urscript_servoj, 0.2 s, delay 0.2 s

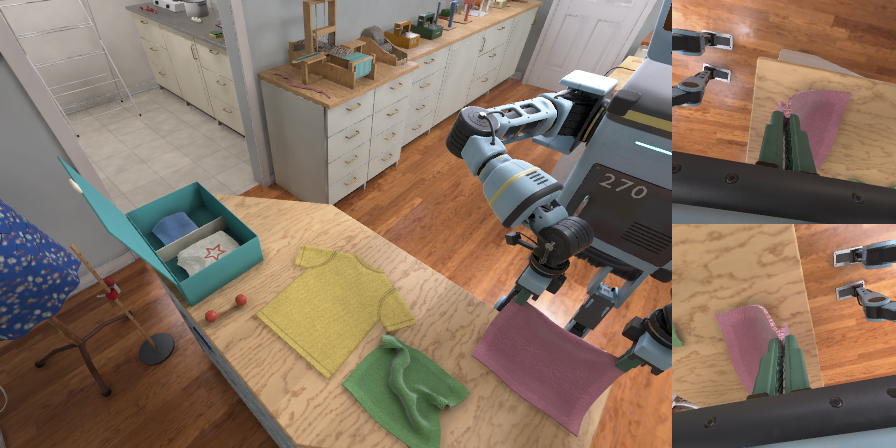R joints 105 26 -104 100 91 -77 -16, 441 -91 142, 0 0 -100, -100 0 0, 4. L joints 92 32 -88 103 82 -89 -20, 443 123 142, 0 1 -100, 100 -1 0, 4. Torso joints 503. Base. Camera 1065 -94 818, -51 -50 -70, -71 71 0
servoj([1.8319, 0.4516, -1.8156, 1.7520, 1.5937, -1.3462, -0.2799]) # right
rq_move(245) # right
servoj([1.6136, 0.5543, -1.5373, 1.7895, 1.4298, -1.5578, -0.3490]) # left
rq_move(245) # left
set_torso([0.503])
set_base([0.000, 0.000, 0.0000])

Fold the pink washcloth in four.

servoj([1.8950, 0.4630, -1.7528, 1.7618, 1.6690, -1.4278, -0.2891]) # right
rq_move(244) # right
servoj([1.6810, 0.5554, -1.4799, 1.8043, 1.5114, -1.6392, -0.3401]) # left
rq_move(244) # left
